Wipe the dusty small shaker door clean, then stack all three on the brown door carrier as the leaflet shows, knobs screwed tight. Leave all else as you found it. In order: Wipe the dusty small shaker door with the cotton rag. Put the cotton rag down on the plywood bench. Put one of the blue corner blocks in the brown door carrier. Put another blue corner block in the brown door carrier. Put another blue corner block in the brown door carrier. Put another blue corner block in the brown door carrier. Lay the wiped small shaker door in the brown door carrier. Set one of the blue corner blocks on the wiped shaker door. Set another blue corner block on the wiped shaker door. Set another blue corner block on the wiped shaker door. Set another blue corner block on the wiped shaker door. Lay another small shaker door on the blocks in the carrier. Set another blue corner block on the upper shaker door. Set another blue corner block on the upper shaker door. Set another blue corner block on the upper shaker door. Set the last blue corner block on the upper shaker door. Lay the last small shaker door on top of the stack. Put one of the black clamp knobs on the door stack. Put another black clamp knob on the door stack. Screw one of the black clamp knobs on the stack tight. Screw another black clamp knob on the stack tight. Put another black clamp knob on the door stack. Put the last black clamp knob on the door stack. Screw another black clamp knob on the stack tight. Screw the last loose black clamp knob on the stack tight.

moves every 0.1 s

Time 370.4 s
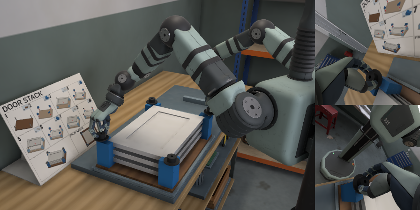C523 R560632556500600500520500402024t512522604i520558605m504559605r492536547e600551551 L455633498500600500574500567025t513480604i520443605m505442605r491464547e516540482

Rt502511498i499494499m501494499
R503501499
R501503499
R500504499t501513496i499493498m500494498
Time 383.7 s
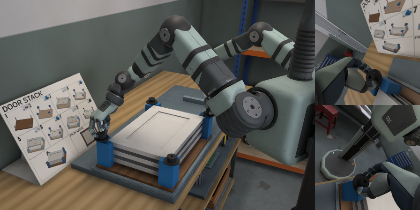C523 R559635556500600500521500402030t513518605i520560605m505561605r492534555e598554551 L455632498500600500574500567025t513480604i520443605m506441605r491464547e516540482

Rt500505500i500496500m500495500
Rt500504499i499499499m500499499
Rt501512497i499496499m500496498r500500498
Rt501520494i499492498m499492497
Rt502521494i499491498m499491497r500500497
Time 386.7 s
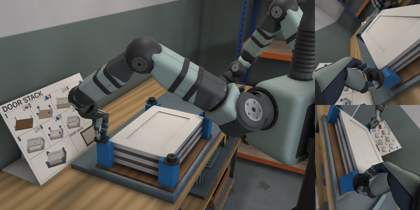C523 R559635555500600500401500486028t513519605i520558605m505560605r491536547e609529536 L455634498500600500478500402029t516484605i519443605m506443605r491464547e495548445

R501500500500455499500t500499500i500501500m500501500 L502499500499455500500t498500500m500498500
R502499500500450500500i500502500m500502500 L502499499499450500500t499500500i500499500m500498500
R502499499500450500500t499497500i500504500m500504500 L502499499500450500500t501502500i500497500m500496500
R501500499500449500500i500503500m500503500 L501499499500449500500i500497500e517481510
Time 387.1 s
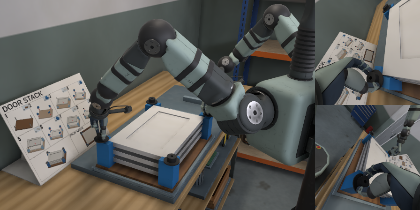C523 R559635555499600500436500423033t513517605i520561605m505563605r491536547e608537546 L455634498501600501549500413033t514486605i520441605m506439605r491464547e503537443

R501500499500450499500 L501499499499449500500
R502500499500450499500i500501500r500499504 L501499499499449501500t499500500i500498500r500501503
R502500500500450499500i500501500r501498505 L501499499499450501500t499499499i500498500m500499500r500501504
R502500500500450499500r501498506 L501499500499450501500t498499499i500498500r500501504
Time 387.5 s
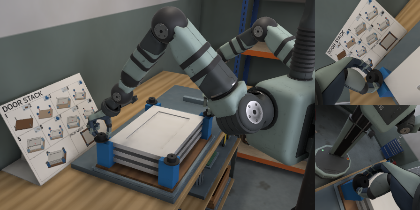C523 R559635555500600500506500400036t513515605i520563605m505563605r491534551e601549551 L455634498501600500595499469036t514486605i520438605m506437605r491465550e511531456

R502500499500450500500r500499505 L501499500500449501500m500499500r501501504
R501499499500451500500 L501499500500449501500i500499500r501501504
R501499499501451499500t500504500i500497500m500497500r500500502 L501499499499450500500t499497500i500503500m500503500r500501504
R502500498501451499500t500505500i500495500m500495500e479511483 L501499499499449500500t500495500i500504500m500504500r500501502
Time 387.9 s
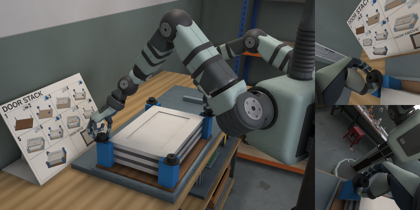C523 R559635556499600499572500431033t513517605i520562605m505562605r491534555e594560551 L455634498500600500590500543033t513484604i520438605m506438605r492466555e516535475

R502500498501460499500t500505500i500495500m500495500 L502499500500458500500i500504500m500504500
R502499498501479499500t500502500i499499500m500499500e490499488 L502500500500478501500t500501500m500501500
R502499499t500510498i499496499m500496499r500500499 Lt500494499i500502499m500502499
Rt501518495i499491498m500492497r500500497 L502499499500500500500t501483496i499507498m499507497r500500498
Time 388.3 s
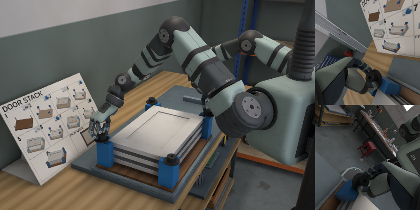C523 R559635556500600500588500453027t513520604i520559605m505559605r492534554e589560544 L455634498499600500574500567027t513481604i520442605m506441605r492466555e516541483

Rt501521493i499489497m500490496 Lt503472491i498513497m499513496
Lt502474491i498513497m499514496r500500497
R503499499500500500500t501519495m500491497r500500498 Lm500514495
Rt501518495r500500498 Lt502476492i499511497m500513495r500500498
Rt501517496i499491498m500492498r500500498 L502499499t501480494i499508498m500510497r500500498
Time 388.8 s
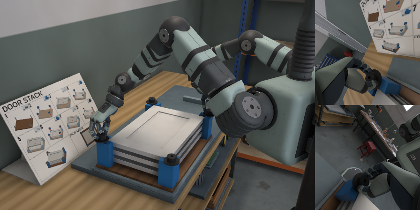C523 R559635556500600499588499453025t513520604i520558605m505558605r492534551e589560544 L455634498500600501575500567023t513479604i519445605m505442605r492466552e516541482

R504499499t501515496i499493498m500494498r500500498 Lt501484495i499506498m500508497r500500498
Rt501514497i499494499r500500498 Lt500490497i500503499m500505498r500500498
Rt501512497i499495499m500496499r500501498 Lt499494499i500501500m500504499r500500498
Rt501511497i499496499 Lt499495499m500503499r500499498
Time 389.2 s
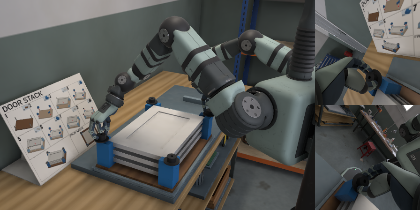C523 R559635555500600499588500453026t513519605i520558605m505558605r492534548e589560544 L455634498500600500574500567025t513480604i520444605m505442605r492466549e516541482

R503499499500502500500t500510498i499497499m500497499r500501499 L502499499500502500500t499492499i499502500m500504499
R503500499500520500500r500501499 L502499499500519500500m500505499
R503500500500540501500t501513497i500495499m500496498 L501499499500538500500t499490498i499503499r500499499
R503499499500550501500t502514497m500495498r500501499 L502499499500548500500t500489498i500504499m500505499
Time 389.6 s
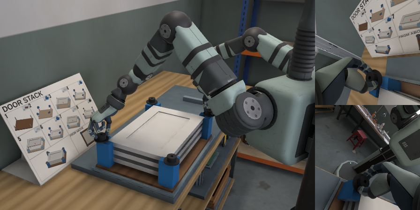C523 R559635556500600500571500430026t510519604i520557605m505558605r492535547e593558548 L455634498500600500590500544025t513481604i519444605m505442605r492465548e516536478

R503499499500552501500t504514497i499495499 L502499499501551500500t499487497r500499499
R502499499499553501500t505514497 L501499499501551500500m500506498r500499499
R502499499499553501500t506514497 L501499499501551500500t498488497
R502499499500554501500 L501499499501551500500t498489497i499503499m500505498
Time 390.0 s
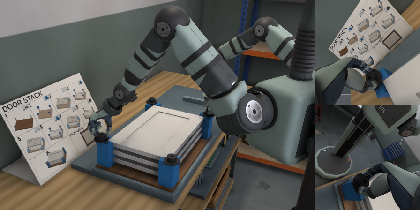C523 R559635556499600500492499400025t510520604i520557605m505558605r492536547e602549552 L455634498501600500593499462024t514480604i520444605m505442605r492464547e512531460

R502499499500553501500 L500499499501551500500
R502499500500553501500 L499499499501551500500
R502499500499553501500 L499498500501551500500t498487497
R502499500499553501500 L499498500501551501500t498485496i500504499m500505499
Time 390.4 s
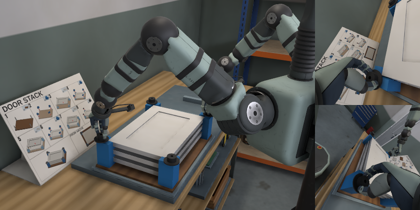C523 R559635555499600500430500428025t511520604i520558605m505558605r492536547e611537548 L456634498502600499550499413025t514481604i520444605m505443604r492464547e504536444

R502499500500553501500t505512497 L498498500501551501500t498484496m500506499
R502499499500553500500 L498498501501551500500
R502499499500550501500t504509498i499495499m500495499 L498498501502549500500t497488497i499503499m500504498
R502499500500532501500t501503500i500498500m500498500 L498498501502533501500t498495499i499501500m500501499
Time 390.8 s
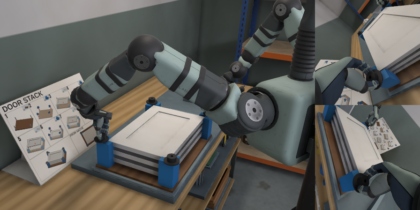C523 R560635555500600501400500503026t512521604i520559605m505560606r492536547e613528538 L456634497501600500472500404025t515481604i520444605m505443605r492464547e496547444

R502499501500510500500t499499500i500499500m500499500 L498499501501511501500t499500500i499500500m500499500
R502500501500483500500i500500499m500500499 L499498502500484501500t498501500i500501500
R502500501500461500500t500499500i500501500 L500498502500461501500t498501500i500500499m500499500e513479490
R502500500500450500500t500499500m500501500 L501498501500451501500t498501500
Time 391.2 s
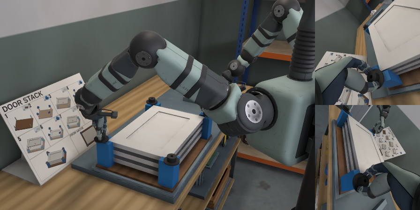C523 R559636556500600500405500469029t512519604i520561605m505560605r492536547e614530541 L455634498501600500505500400029t514484605i520443605m505442605r492464547e498544443

R502500500500448499500t500497500i500502500m500503500 L502498500500450500500t499501500i500497500m500497500
R502500499500448499500t500496500i499503500m500505500 L501499499500450500500t500501500m500497500
R502500499500447499500 L501499500499449501500m500497500
R502500499500448500500i500501500m500501500r500499502 L501499500499450501500
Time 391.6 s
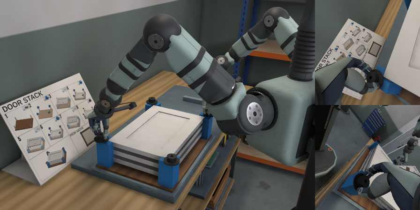C523 R560635556499600500455500411036t512516604i520564606m505565605r492536547e609540550 L455634498501600500572500431034t514486605i520440605m505438605r492464547e506534446

R502499499500448500500m500499500r500499504 L502499500499450501500i500497500m500498500r500501502
R502499499500449499500t501499500r500499504 L501499499500450500500t500499500r500501504
R501500499501449499500r500499505 L501499499500450501500t499499500r500502505
R501500499501448499500r500499505 L501499500500450501500i500498500r500502505
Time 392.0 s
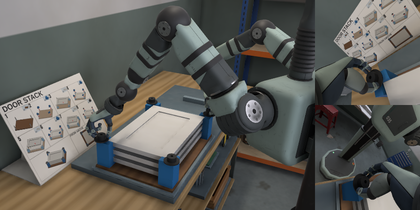C523 R560635556499600500521500402036t512515604i520563605m505564605r492534551e600552552 L455634498500600501599500488035t514485605i520438605m505437605r492465550e513532464

R502500499500448499500t500501500i500498500m500499500r500499504 L501499500500450500500t499498500i500500501m500501501r500501505
R502500499500449499500t500505500i500495500m500495500 L501499500499449500500t499495500i500504501m500504501
R501499499501451499500i500495500 L501499500499451501500t500494500i500505500m500505500
R501499499501468499500t500505500i500495500m500495500 L502499500500468501500t500499500i500501500m500501500
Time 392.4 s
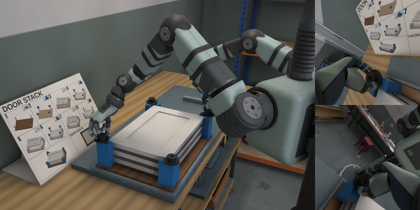C523 R559635556500600499586500449029t513518604i520559605m505560605r492533555e591559546 L455634498499600500577500563029t512482605i520441605m505440606r492466555e516539481

R502499498500488499500i500498500m500499500 L502499499500488500500t501493499i499502499m500502499
Rt501513497i499493498m500494498r500501499 Lt501486496i499505498m500506497r500500498
R503500499t502523493i498489497m500489496r500500497 Lt502481495i499508498m499508497
R502500499500503500500t501520494i499492498m500492497 L501499500500502500500t502481494i499507498m499508497r500500497
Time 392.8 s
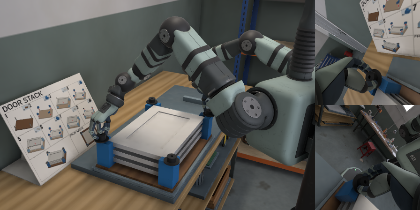C523 R559635556500600499588499453025t513520604i520557605m505558605r492534554e589560545 L455634498500600500574500567025t513479604i520442604m505440605r492466554e516541483

R502500499501520500500t501520494i499491498m500491497r500500498 L501499499500519500500t501485496i499506499
R503500499500540501500t500513497i499494499m500494499r500500498 L501498498500539500500t500488497i499504499m500507498r500500498
R503500498500550501500t501510498i499495499r500500498 L501498498501549500500t500485496i500504499r500500498
R502500499500552501500r500500498 L501499499501550500500t499483495i500505499m501507498r500500498
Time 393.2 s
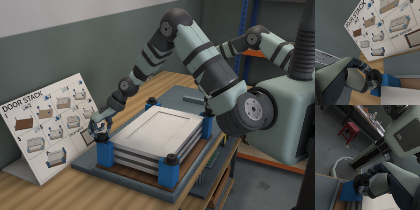C523 R560635556500600499548500412025t511520604i520556605m505558605r492534551e596557551 L455634498500600500599500517025t514479604i520443604m504441605r492466551e516534474

R502500499500553501500t503511498i500496499m500495498r500500498 L500499499501551500500t499482494m501508497r500500498
R501500499500553501500t503510498i500497499r500500498 L500499499501551500500t499480494i499508498m500510497r500500498e480496450
R501500500500553501500t503508498i500498499m500496498r500501498 L500498499501551500500t498481494r500499498
R501500501500552501500m499496499 L499498500501551500500t498482495i499507499m500509498
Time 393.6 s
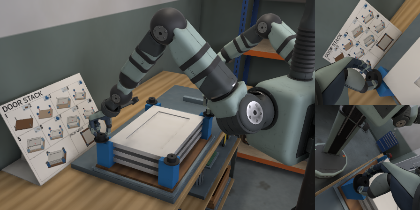C523 R560635555499600500482500402026t511520604i520557605m506559605r492534549e604546551 L455634498501600500589499454024t514480604i520444604m505442605r492466549e510532454

R502500501500553501500t503509498i499497499m499495499 L499498500501551500500t498483495i499506499m500508498r500499499
R502500501500553501500t503512497i499494499m499493498r500501499 L499498500501551501500t497484496i499504499m500507498r500499499
R501500501500552501500t503516496i499492498m500491497 L499498501501551501500t497486496i499503499m500505498
R501499501500552500500m500490497 L498498501501551500500t496488497i499502499r500499499
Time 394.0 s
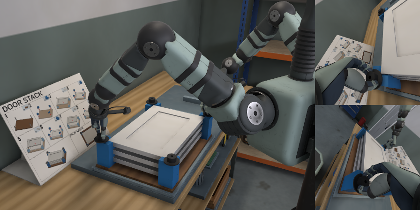C523 R559636555499600500418500443025t512521604i520557605m505559605r492535547e612535546 L456634498501600499533499406025t514481605i520444605m505442605r492465547e502538443

R501499502500553500500r500501499 L498498501501552500500t496488497m501504499
R502499502500551501500t502512498i498493499m500492498 L499498502502550501500t497491498i500502500m500503500
R502499501501533501500t500504499i499497499m500497499 L499498501501533501500t499496499i500501500m500501500
R502500501501510501500t499500500i500500499m500501500r500499501 L500499501501511500500t501500500i500501500m499500500
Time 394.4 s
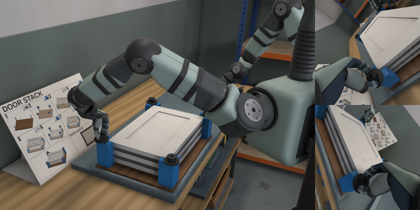C523 R559635555500600501400500507026t513520604i520558605m505560605r492536547e612527536 L455634497501600499468500405026t514481604i520442605m505442605r492464547e495548445

R502500502500483500500t499499500i500501500 L501499502500483500500t500501500i499501499m500499499
R503500501500461499500m500501500 L502498502500462501500t500501500i499500500
R503500501500449499500t499499500i500501500m500501500 L502498501500452501500t500501500m500498500
R502500500500447500500t500498500i500501500m500503500 L502499500500450500500t501501500i500497500m500497500
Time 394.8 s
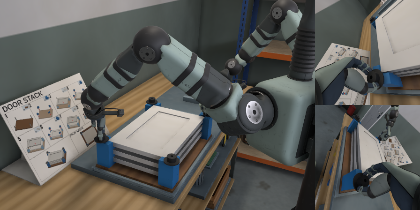C523 R560636556500600500412500452030t512519604i521561605m505562605r492535548e613532544 L455634498501600500523500403031t513485605i519442605m505441605r492464547e500541443

R502500499500447500500t500497500i500502500m500504500 L502499499500450500500t501501500i500497500m500496501e516480504
R502499499500448500500i500502500 L502498499500450501500m500497500
R501499499500448499500m500500499 L501498499500450501500
R501500500500448499500t500499500m500499500r500499503 L501499500499450501500i500498500m500499500r500501504
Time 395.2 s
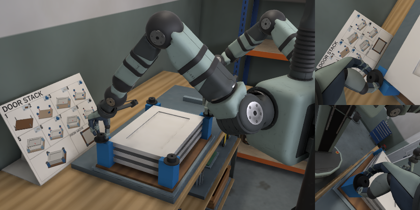C523 R560635556499600500472500404034t512517604i521563605m505564605r492535548e607543551 L455634498501600501583500445035t514486605i519439605m505438605r492464547e507533448

R502500500500448499500t500499500i499501500r500499505 L501500500499449500500t499500500
R502500499500448499500 L502499500500449500500t499499500i500498500r500501504
R502500498501448499500r500499505 L502499500500449501500r500501505
R502499499501449499500t501501500i500498500m500498500 L501499500499450501500t499498500i500501500m500501500r500501505
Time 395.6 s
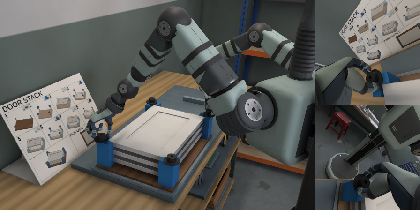C523 R560636556499600500548500412035t512516604i520563605m505564605r492534554e598554551 L455634498500600501599500516036t513485605i519437605m505437605r492466553e514533469

R501499499500449499500t501505500i500495500m500495500 L501499500499450500500t499495500i500504500m500504500
R501500499500450499500i500495500m500495500 L501499500500451500500t500494500
R501500499501468499500t500505500i500495500m500495500 L502500500500468501500t500498500i500504500m500504500
R502500498501488500500t500506499i500498499m500498499 Lt500497499i501500500m501500500
